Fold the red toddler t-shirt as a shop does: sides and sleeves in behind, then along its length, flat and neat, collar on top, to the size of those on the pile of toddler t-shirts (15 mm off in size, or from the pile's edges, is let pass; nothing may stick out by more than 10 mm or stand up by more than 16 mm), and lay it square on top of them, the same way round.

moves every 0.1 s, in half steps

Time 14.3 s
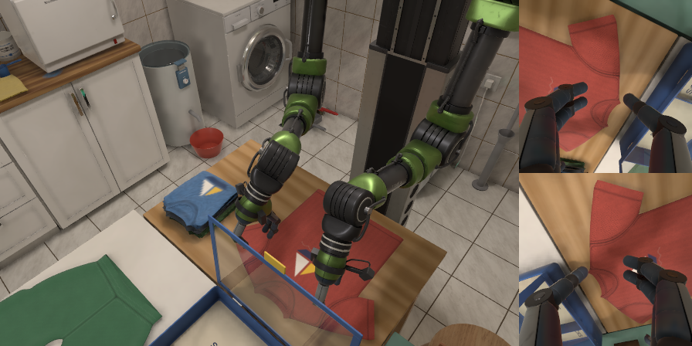C545 R489699391500600500585500553049t500466645i512533646m488533646e528651484 L528699354500600500453500412050t500534645i512467647m488467647e601655426

L500508502
R500500502
hold
hold
R500508502t500504500i500496500m500496500 L500508502t500496501i500505500m500505500
R500516502 L500516502
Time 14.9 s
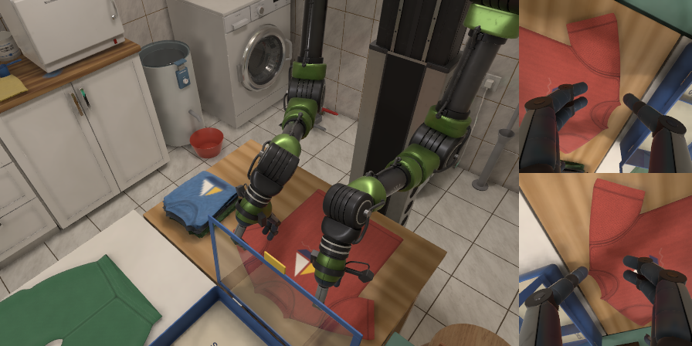C545 R488700391500600500585500553047t500467645i512532646m488532646e528654483 L528700354500600500453500412048t500533645i512468647m488468647e601657425

R500526502t500504500i500496500m500496500 L498526502t500495500i500505500m500505500
R500532502t500503500 L496532504t500496499i500504499m500504499
R498538502t500512497i500491498m500491498 L496538504t500489497i500509498m500509498
R498542502t500503500i500498500m500498500 L496542504t500499500i500501500m500501500
R498546502500502498500t500510498i500492499m500492499 L496544502500500500500
